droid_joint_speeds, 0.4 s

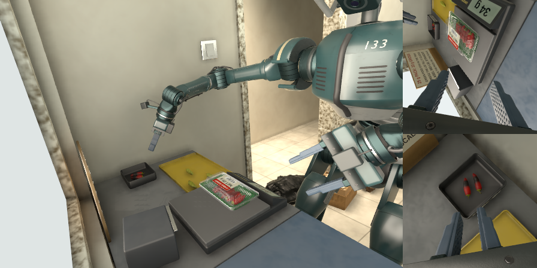R joints 70 71 -74 95 -123 70 59, 541 -467 133, 45 -26 -86, -50 -87 0, 22. L joints 36 56 -45 133 68 -50 73, 396 75 175, 37 -74 -57, 1 61 -79, 60. Torso joints 328. Base. Camera 780 341 438, -47 -82 -32, -84 52 -12

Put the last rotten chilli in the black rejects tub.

done
